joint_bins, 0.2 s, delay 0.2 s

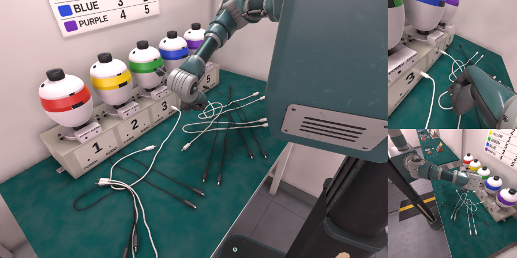R joints 76 49 -116 120 -132 103 9, 409 -257 82, 30 -7 -95, -22 -98 0, 0, tips 21 45 80, 17 48 125, 6 43 74, -10 40 66, -22 38 59. Torso joints 773. Base. Camera 92 348 538, 34 -70 -62, -91 -41 -3

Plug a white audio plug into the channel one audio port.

135 92 125 103 148 124 128 0 128 128 128 128 128 128 128 128 128 128 128 128 128 128 128 128 128 128 128
